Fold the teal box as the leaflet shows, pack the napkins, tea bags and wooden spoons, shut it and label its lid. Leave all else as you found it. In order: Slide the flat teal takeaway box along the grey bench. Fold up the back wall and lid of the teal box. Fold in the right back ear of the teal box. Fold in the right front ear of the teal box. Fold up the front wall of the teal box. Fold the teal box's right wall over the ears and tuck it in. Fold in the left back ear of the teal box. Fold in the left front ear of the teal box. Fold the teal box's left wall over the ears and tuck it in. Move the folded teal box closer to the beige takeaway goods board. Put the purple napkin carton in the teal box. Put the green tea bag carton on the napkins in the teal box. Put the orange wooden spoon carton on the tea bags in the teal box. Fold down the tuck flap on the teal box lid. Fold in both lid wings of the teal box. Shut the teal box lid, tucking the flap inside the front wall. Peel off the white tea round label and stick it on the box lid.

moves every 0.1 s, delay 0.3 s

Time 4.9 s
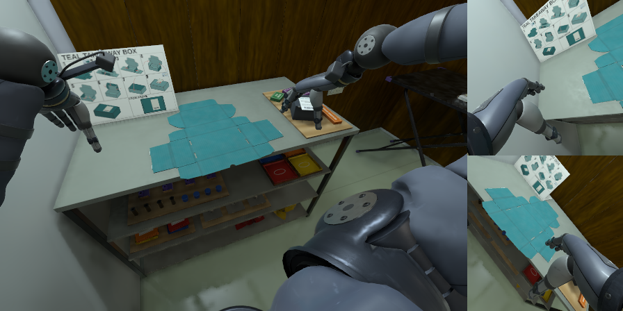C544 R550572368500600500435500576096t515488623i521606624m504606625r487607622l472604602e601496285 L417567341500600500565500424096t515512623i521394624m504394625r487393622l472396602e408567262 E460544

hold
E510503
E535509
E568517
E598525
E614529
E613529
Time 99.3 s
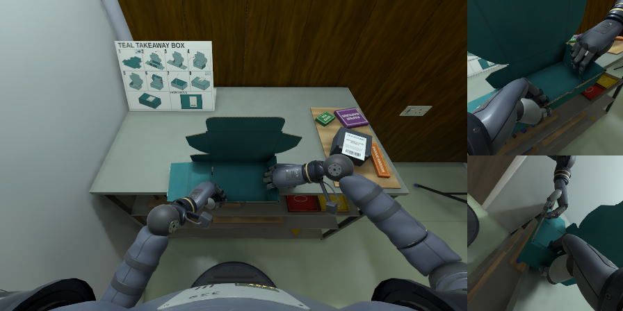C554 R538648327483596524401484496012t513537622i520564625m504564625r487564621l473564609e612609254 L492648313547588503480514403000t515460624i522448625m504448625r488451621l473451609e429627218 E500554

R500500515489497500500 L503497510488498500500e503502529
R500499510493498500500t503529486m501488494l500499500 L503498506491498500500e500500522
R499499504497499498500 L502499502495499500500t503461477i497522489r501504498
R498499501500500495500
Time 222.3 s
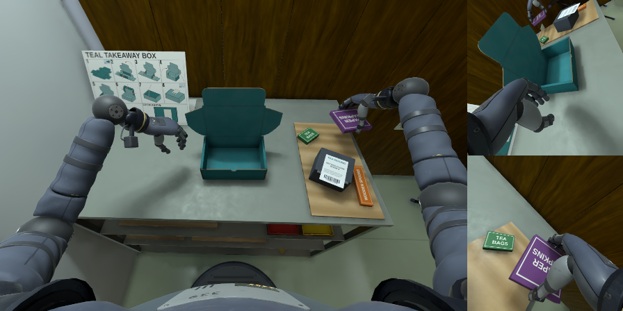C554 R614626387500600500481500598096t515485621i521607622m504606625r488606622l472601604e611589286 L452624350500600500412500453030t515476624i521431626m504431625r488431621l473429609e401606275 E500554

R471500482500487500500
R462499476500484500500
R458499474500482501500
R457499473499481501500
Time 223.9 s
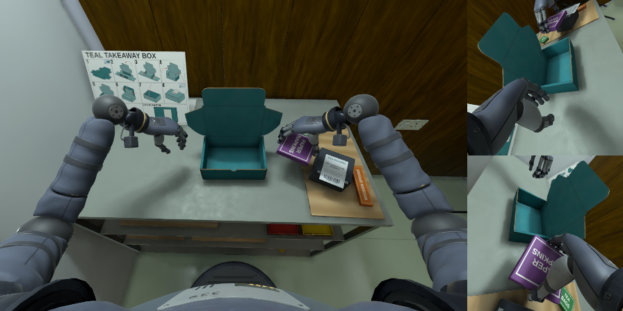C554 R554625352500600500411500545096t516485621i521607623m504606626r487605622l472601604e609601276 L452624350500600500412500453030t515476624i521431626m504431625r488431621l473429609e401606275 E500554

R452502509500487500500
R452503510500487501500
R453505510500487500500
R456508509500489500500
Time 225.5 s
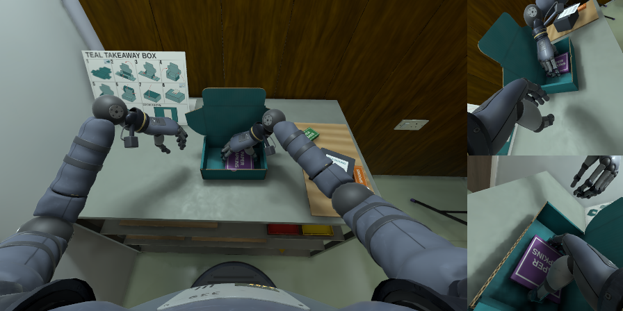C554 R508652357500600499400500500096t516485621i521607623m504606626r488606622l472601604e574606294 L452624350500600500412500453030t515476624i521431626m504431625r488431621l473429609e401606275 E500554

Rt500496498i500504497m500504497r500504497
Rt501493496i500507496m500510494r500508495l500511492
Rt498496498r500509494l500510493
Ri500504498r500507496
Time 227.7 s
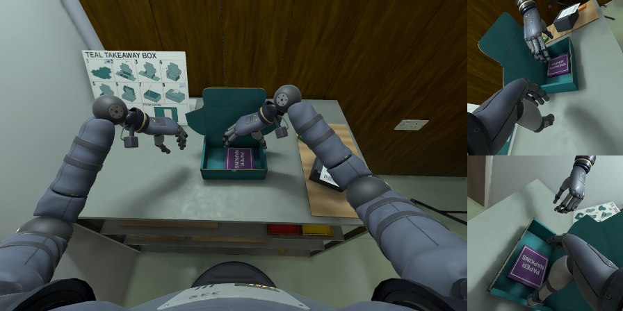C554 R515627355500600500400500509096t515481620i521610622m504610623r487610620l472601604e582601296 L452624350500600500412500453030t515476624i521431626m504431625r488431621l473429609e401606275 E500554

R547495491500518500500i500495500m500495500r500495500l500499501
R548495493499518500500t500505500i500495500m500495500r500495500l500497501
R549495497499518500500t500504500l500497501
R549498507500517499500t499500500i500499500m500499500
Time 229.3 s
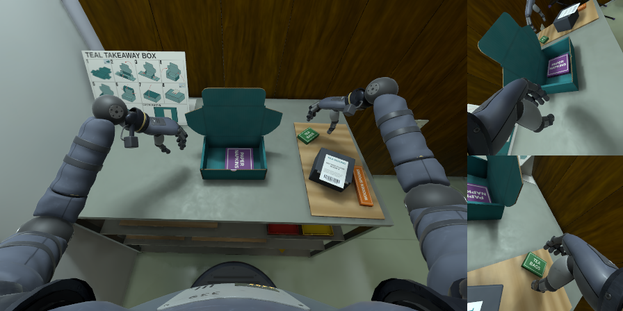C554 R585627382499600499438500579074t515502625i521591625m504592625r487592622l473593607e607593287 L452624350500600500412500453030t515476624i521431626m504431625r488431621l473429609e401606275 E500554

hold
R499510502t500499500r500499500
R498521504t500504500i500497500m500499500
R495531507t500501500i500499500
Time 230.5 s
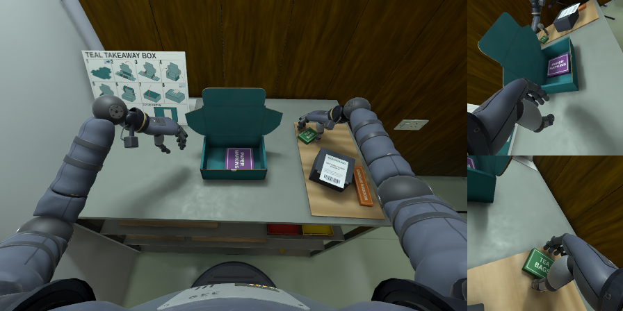C554 R582649389500600500439500579073t515503625i521590625m504591625r488591622l473591608e596596294 L452624350500600500412500453030t515476624i521431626m504431625r488431621l473429609e401606275 E500554

Rt500502500i500496500m500496500r500496500l500496501
Rt500503500i500495500m500495500r500495500l500494501
Ri500495500m500495500r500495500l500496500
Rt500503500i500495500m500495500r500495500l499500499
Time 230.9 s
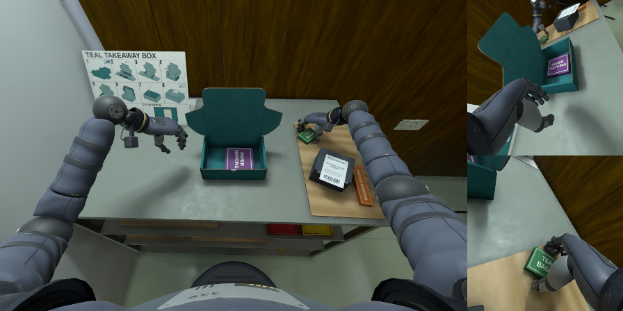C554 R582651390500600500438500579073t515503625i521590625m504591625r488591622l473591609e595596294 L452624350500600500412500453030t515476624i521431626m504431625r488431621l473429609e401606275 E500554

Rt500503500i500495500m500495500r500495500l499503498
Rt500503500i500495500m500495500r500495500l499503498
Rt500503500i500495500m500495500r500495500l499503498
Rt500504500i500495500m500495500r500495500l499507498
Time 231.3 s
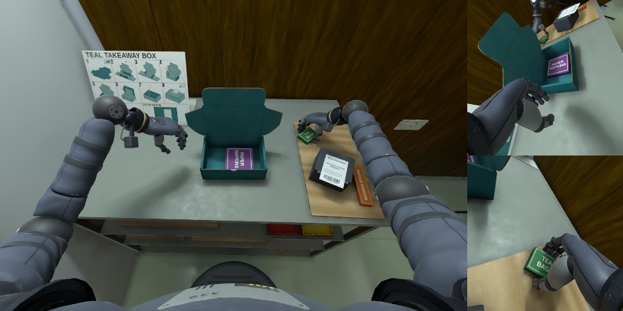C554 R582651390500600500438500579063t515506625i521584625m504584625r488585622l474583611e595596294 L452624350500600500412500453030t515476624i521431626m504431625r488431621l473429609e401606275 E500554

Ri500495500m500495500r500495500l499508498
Rt500504500i500495500m500495500r500495500
Rt500500499i500499500m500499500r500494500
Rt500507500i500498500r500499500
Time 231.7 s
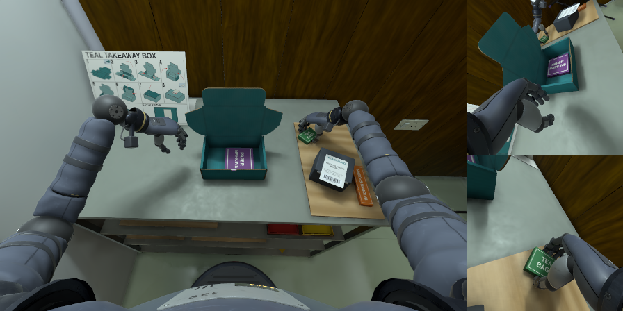C554 R582651389500600500439500579053t515510625i521578625m504578625r488578622l473585610e595596294 L452624350500600500412500453030t515476624i521431626m504431625r488431621l473429609e401606275 E500554

Rt500513499i500496499m500499499r500499500
Rt500517499i500494499m500497499
Rt500515499i500493499
Rt500515498i500491499m500494499
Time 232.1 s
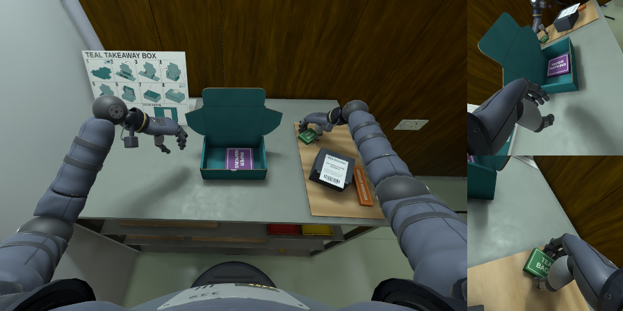C554 R582651389500600500439500579052t516509624i521576626m504577626r487576622l473590609e595596294 L452624350500600500412500453030t515476624i521431626m504431625r488431621l473429609e401606275 E500554

Rr500497499
Rt499515498
hold
hold
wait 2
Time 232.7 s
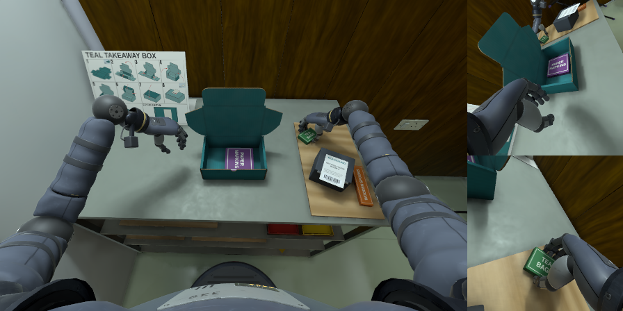C554 R582651389500600500439500579049t516511624i521576625m504576625r487575621l473590609e595596294 L452624350500600500412500453030t515476624i521431626m504431625r488431621l473429609e401606275 E500554

R500498500
R500492500
R501484500
R502475498
R503467496
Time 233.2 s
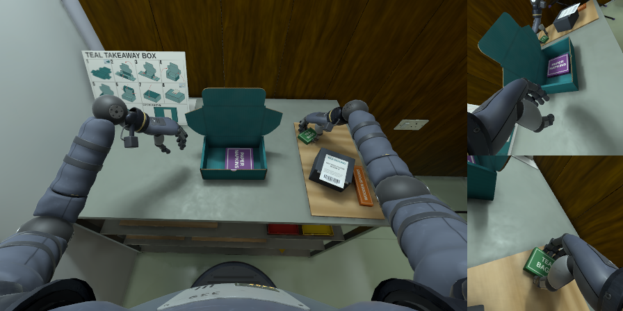C554 R582650389500600500438500579049t515511624i521576625m504576625r487576621l473590609e595596294 L452624350500600500412500453030t515476624i521431626m504431625r488431621l473429609e401606275 E500554

R504461494
R504460494
R504467495
R503478497
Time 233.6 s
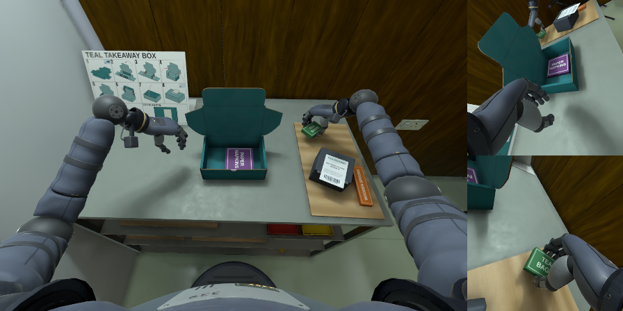C554 R583638388500600500439500579049t515511624i521576625m504576625r487576621l473590609e599595293 L452624350500600500412500453030t515476624i521431626m504431625r488431621l473429609e401606275 E500554

R501489499
R500496500
hold
hold
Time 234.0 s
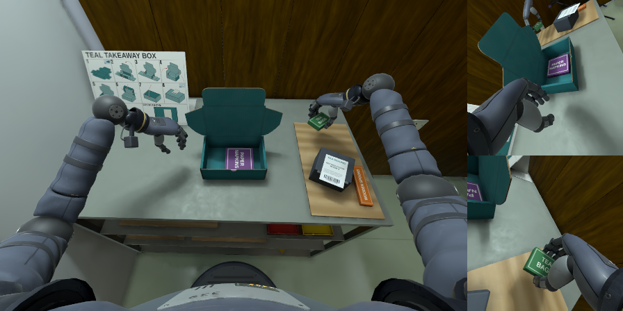C554 R585626387500600500439500579049t515511624i521576625m504576625r487576621l473590609e603591292 L452624350500600500412500453030t515476624i521431626m504431625r488431621l473429609e401606275 E500554

R493500493500503500500
R486500485500507500500
R478500476500511500500
R471499470500515500500
R467499466500517500500
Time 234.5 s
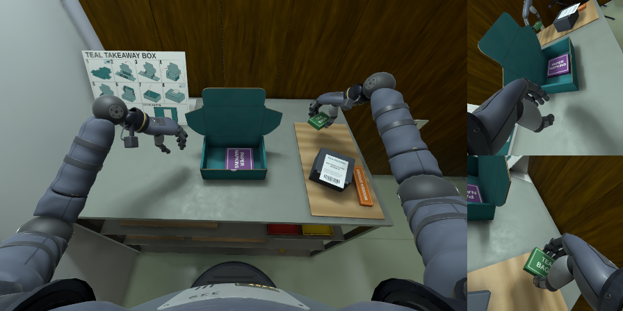C554 R583625386500600500440500580049t515511624i521576625m504576625r487576621l473590609e604592291 L452624350500600500412500453030t515476624i521431626m504431625r488431621l473429609e401606275 E500554

R467499465500518500500
R466499465499518500500
R465499465499518501500
R464499467500517501500
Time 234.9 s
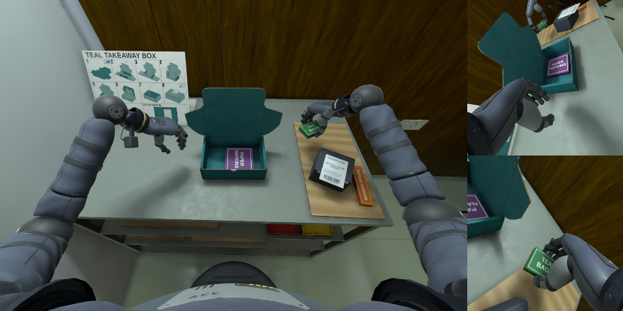C554 R572625373500600500458500591049t515511624i521576625m504576625r487576621l473590609e607600280 L452624350500600500412500453030t515476624i521431626m504431625r488431621l473429609e401606275 E500554

R461500469500516500500
R457500477499513500500
R455501487499509500500
R454502497499506500500
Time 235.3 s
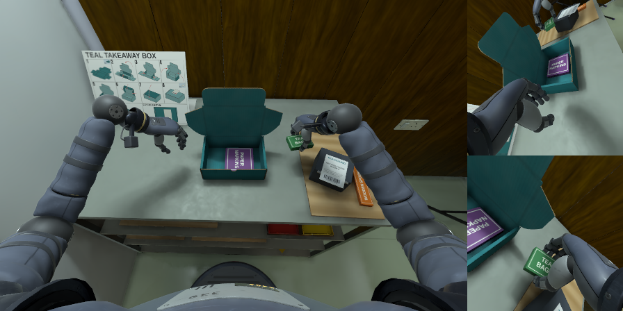C554 R557625358500600500484500599049t515511624i521576625m504576625r487576621l473590609e604608273 L452624350500600500412500453030t515476624i521431626m504431625r488431621l473429609e401606275 E500554

R454502503
R454502506
R455503508t498515498r501498500
R455503509e468496518
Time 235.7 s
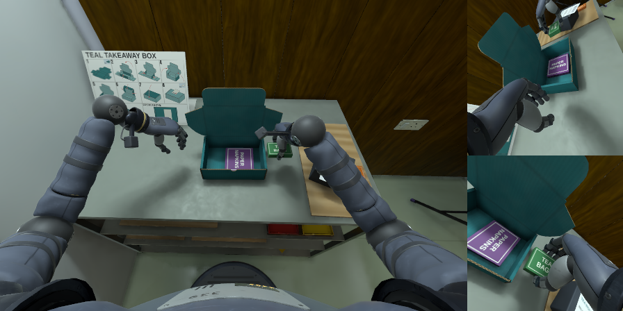C554 R538626351500600500500500600049t515511624i521576625m504576625r487576621l473590609e590614277 L452624350500600500412500453030t515476624i521431626m504431625r488431621l473429609e401606275 E500554

R456504508e477490521
R464512507e483493515
R474522506e485500504
R487530505t501516499
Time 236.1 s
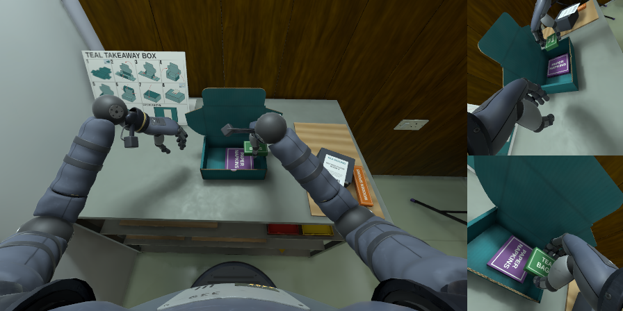C554 R517627355500600499500501600049t514511624i521575625m504576625r488576622l473590609e574614285 L452624350500600500412500453030t515476624i521431626m504431625r488431621l473429609e401606275 E500554

R497532503
R500527500
R501520500
R501516500
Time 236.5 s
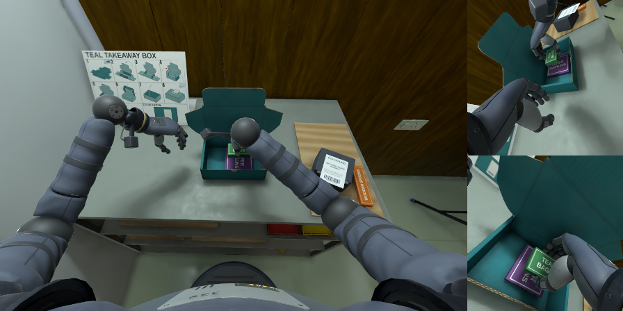C554 R506635358500600499500501600049t514511624i521575625m504576625r488576622l473590609e568613288 L452624350500600500412500453030t515476624i521431626m504431625r488431621l473429609e401606275 E500554

R500513500t500512499i499494499m500497499r500498500
R500508500t500504500i500498500m500499500r500499500
Rt500499500i500501500m500501500r500501500l500501500
Rt500498500i500502500m500502500r500502500l500502499
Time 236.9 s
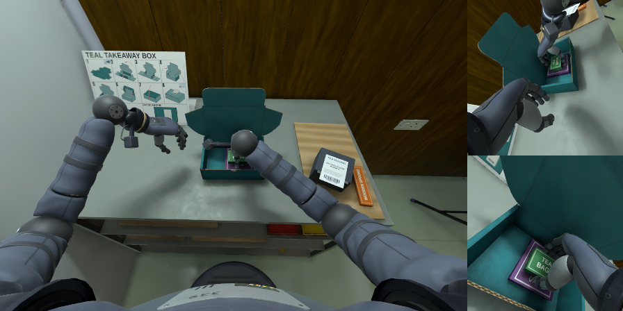C554 R505646358500600499500501600049t515511624i521575625m504576625r488576622l473590609e568615285 L452624350500600500412500453030t515476624i521431626m504431625r488431621l473429609e401606275 E500554

Rt500497500i500503500m500503500r500504500l500504499
Rt500496500i500504500m500504500r500505500l500505498
Rt500495500i500509500m500509500r500509500l499506498
Rt500499500l500502499
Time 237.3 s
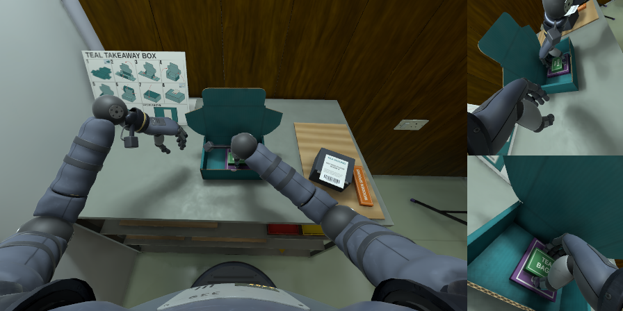C554 R505648358500600499500501600053t515509624i521577626m504577625r488577622l473590609e568616284 L452624350500600500412500453030t515476624i521431626m504431625r488431621l473429609e401606275 E500554

Rt500501500l500498501
Rl500496502
Rl500497501
Rl500497501
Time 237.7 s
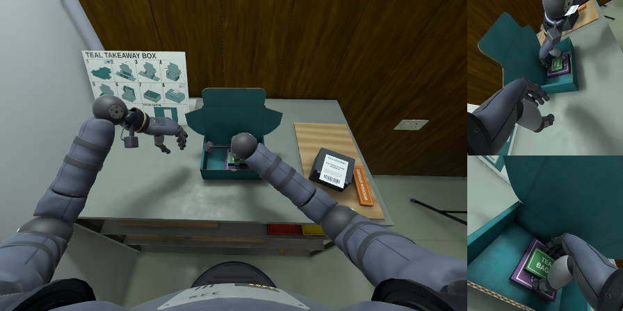C554 R505648358500600499500501600066t515504625i521585626m504585625r488586622l472595607e568616284 L452624350500600500412500453030t515476624i521431626m504431625r488431621l473429609e401606275 E500554

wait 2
R500490499
R500479499
R500468499
R502462498t500504500i500497500m500496500r500497500l500496500e501491512
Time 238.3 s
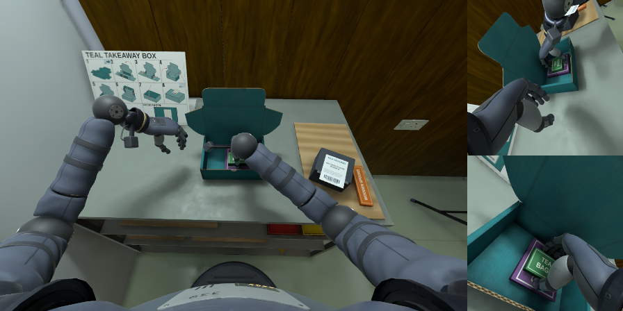C554 R505647358500600499500501600066t515506625i521587626m504587625r488587622l473590609e568616284 L452624350500600500412500453030t515476624i521431626m504431625r488431621l473429609e401606275 E500554

R512463496t501503500i500499500m500499500e512489512
R525469494t501508500i500496500m500498500e524489507
R539480492t500501500i500499500e533494497
R548489491t500506500i500496500m500497500e539498487
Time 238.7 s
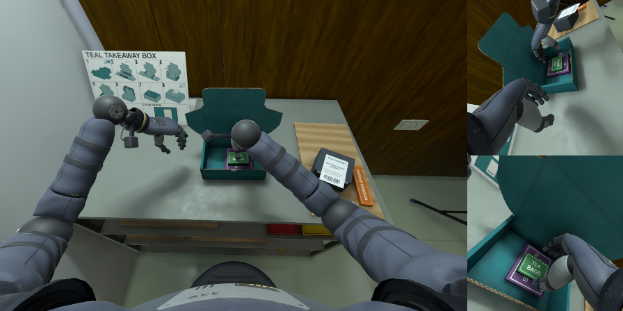C554 R506633357500600500500500600062t515508625i521585626m504585625r488586622l473587609e568613288 L452624350500600500412500453030t515476624i521431626m504431625r488431621l473429609e401606275 E500554

R552494489t500498500i500500499m500499500e542498482
R552494490i500501500e542496480
R551494490i500501500e542494478
R551494490
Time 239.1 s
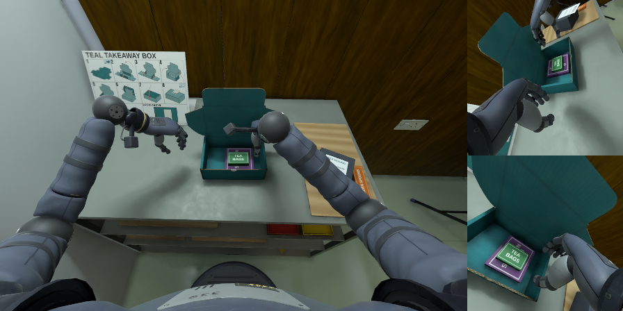C554 R527625353500600500500500600054t515513625i521582625m504583625r488584622l473585609e586610285 L452624350500600500412500453030t515476624i521431626m504431625r488431621l473429609e401606275 E500554

R551495488500497500500
R551497487500492500500
R547499485500488500500
R541501484500484500500
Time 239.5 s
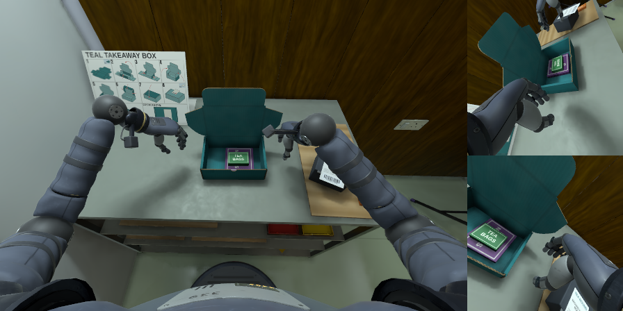C554 R547622349500600500499500600058t515510625i521583625m504584625r488584622l473585609e600608277 L452624350500600500412500453030t515476624i521431626m504431625r488431621l473429609e401606275 E500554

R535502485500482500500
R532502486500482500500
R530503486500482500500
R529503486500482500500
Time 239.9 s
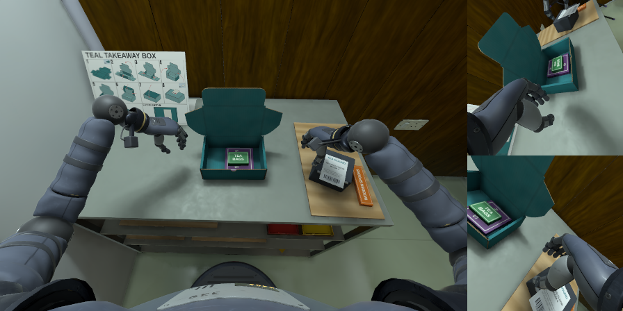C554 R566622342500600500478500598058t515510625i521583625m504584625r488584622l473585609e619599261 L452624350500600500412500453030t515476624i521431626m504431625r488431621l473429609e401606275 E500554

R529503486500483500500
R530502486499483500500
R529502486499482500500
R529502487500481500500
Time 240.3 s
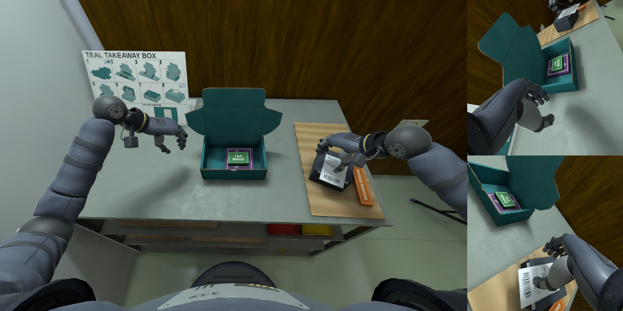C554 R580623336500600500453500588058t515510625i521583625m504584625r488584622l473585609e632584249 L452624350500600500412500453030t515476624i521431626m504431625r488431621l473429609e401606275 E500554

R529503487500482500500
R529503486500482500500
R529502486500481500500
R529502486500481500500
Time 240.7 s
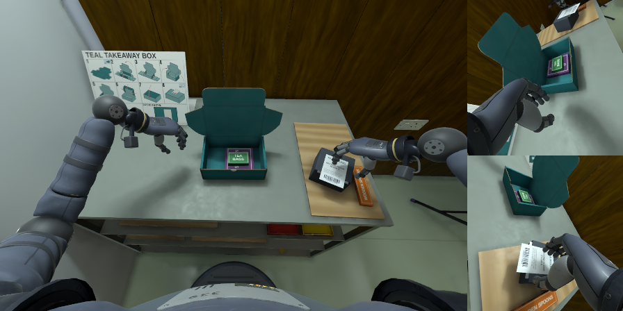C554 R593624330500600500431500572058t515510625i521583625m504584625r488584622l473585609e638569241 L452624350500600500412500453030t515476624i521431626m504431625r488431621l473429609e401606275 E500554

R529503485500482500500
R530503485500482500500
R530503485499482500500
R529502487499483499500
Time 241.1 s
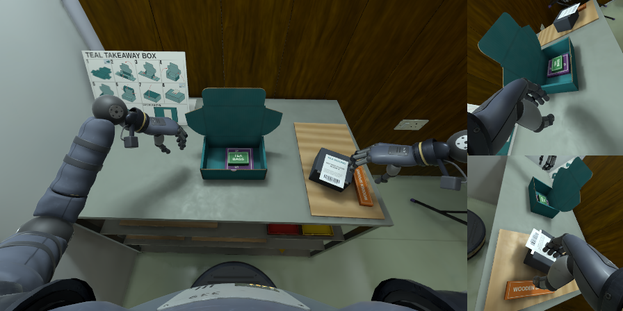C554 R606625324500600500414500550058t515510625i521583625m504584625r488584622l473585609e639566238 L452624350500600500412500453030t515476624i521431626m504431625r488431621l473429609e401606275 E500554

R523502489500486499500
R516501492500490500500
R508500496
R502500499
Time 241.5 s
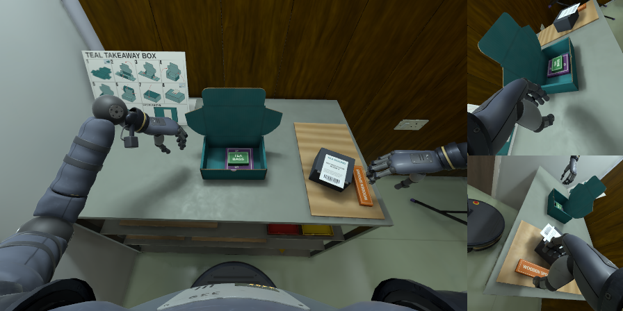C554 R619626318500600500404500526058t515510625i521583625m504584625r488584622l473585609e639567238 L452624350500600500412500453030t515476624i521431626m504431625r488431621l473429609e401606275 E500554

hold
hold
R499510502500499499500t500501500r500499500l500499500
R497521503500497500500t500505500i500497500m500498500
R493531505500496500500t500501500i500499500m501500500
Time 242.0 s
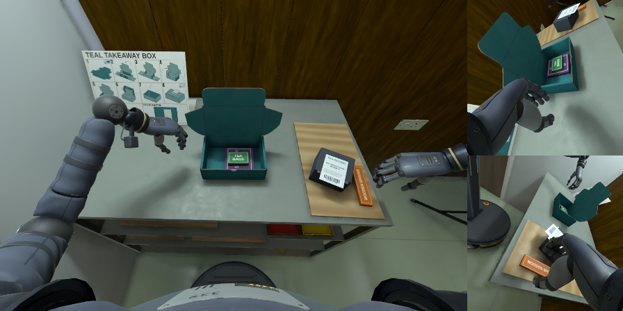C554 R622627317499600500402499520058t515510625i521583625m504584625r488584622l473585609e639568239 L452624350500600500412500453030t515476624i521431626m504431625r488431621l473429609e401606275 E500554

R490536506500496500500m500499500
R488534504
R488529502
R493524501
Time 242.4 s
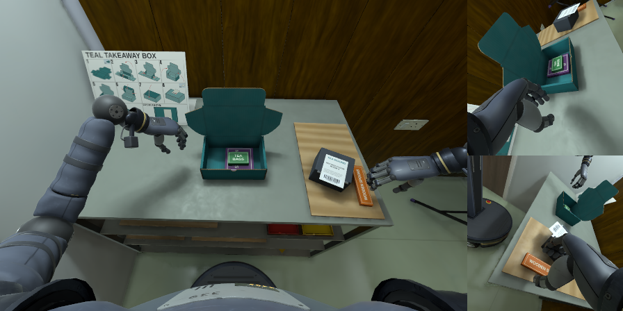C554 R620635318500600500401500517054t515513625i521581625m504583625r488583622l473584609e637574241 L452624350500600500412500453030t515476624i521431626m504431625r488431621l473429609e401606275 E500554

R498518500
R500510500
hold
hold
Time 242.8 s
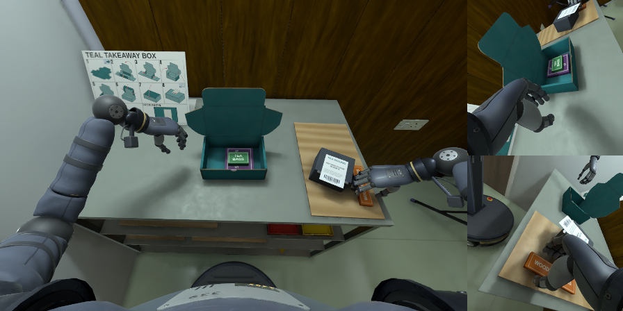C554 R616648319500600500401500515055t515512625i521582625m504582625r488583622l473584609e633583244 L452624350500600500412500453030t515476624i521431626m504431625r488431621l473429609e401606275 E500554

Rt500504500i500496500m500496500r500496500l500495500
Ri500495500m500495500r500495500
Rt500505500i500495500m500495500r500495500l500495500
Rt500504500i500495500m500495500r500495500l500495500
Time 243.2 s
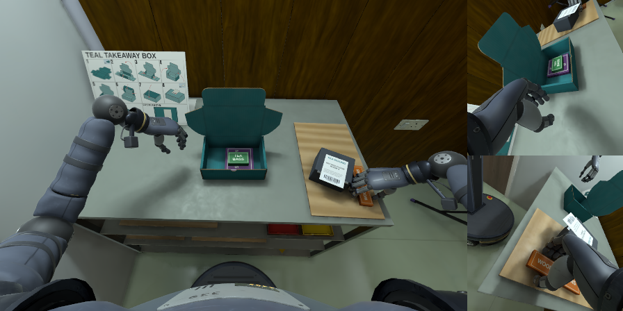C554 R616651319500600500401500515055t515512625i521582625m504582625r488583622l473584609e632585244 L452624350500600500412500453030t515476624i521431626m504431625r488431621l473429609e401606275 E500554

Rt500504500i500495500m500495500r500495500l500495500
Rt500504500i500495500m500495500r500495500l500495500
Rt500504500i500495500m500495500r500495500l500495500
Rt500505500i500495500m500495500r500494500l500495500
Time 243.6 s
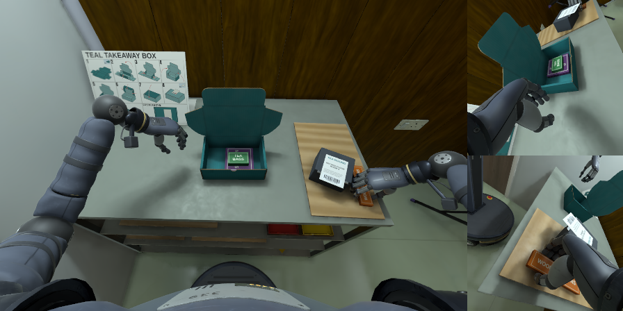C554 R616651319500600500401500515043t515517625i521575625m504576626r488577622l473577609e632585244 L452624350500600500412500453030t515476624i521431626m504431625r488431621l473429609e401606275 E500554

Rt500502500i500499500m500499500r500494500l500495500
Rt500508498i500497499m500499499r500498499
Rt500514497i500495499m500498499r500498499
Rt500516497i500494499m500497499
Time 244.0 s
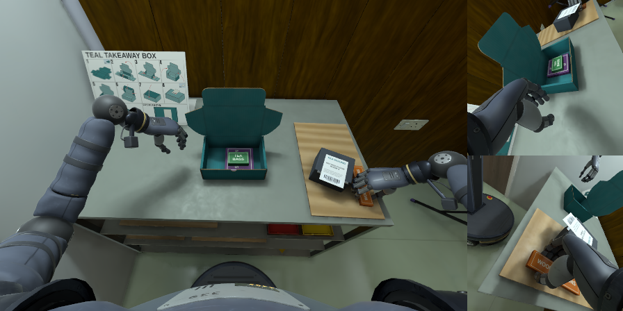C554 R616651319500600500401500515037t515519625i521571626m504571626r488571622l473571609e632585244 L452624350500600500412500453030t515476624i521431626m504431625r488431621l473429609e401606275 E500554

Rt500516497i500492498m500495499
Rt500515497i500491498l500499500
hold
hold
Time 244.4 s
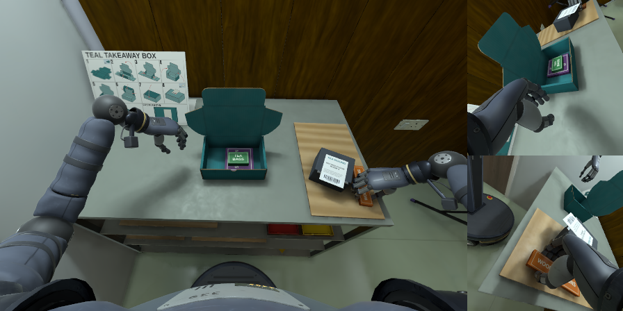C554 R616651319500600500401500515035t516521624i521571626m504571625r488571622l473568609e632585244 L452624350500600500412500453030t515476624i521431626m504431625r488431621l473429609e401606275 E500554

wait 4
R500499499
R500492499
R500484500
R502475500
R505467499e509479497
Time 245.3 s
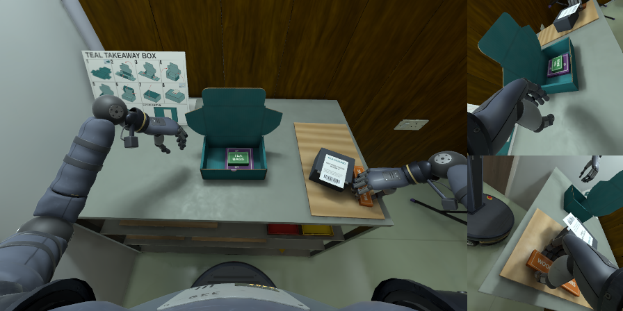C554 R616650319500600500401500515035t516521624i521571625m504571625r488570622l473567609e632585244 L452624350500600500412500453030t515476624i521431626m504431625r488431621l473429609e401606275 E500554

R506461499e510474496
R507460499e509474496
R506467499e507479498
R504477499e504486498
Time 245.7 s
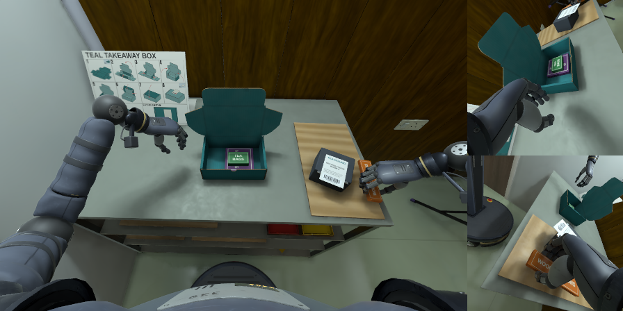C554 R617638319500600500401500515035t516521624i521571625m504571626r488570622l473567609e635578243 L452624350500600500412500453030t515476624i521431626m504431625r488431621l473429609e401606275 E500554

R502489500t499515497e502493500
hold
R500500500
hold
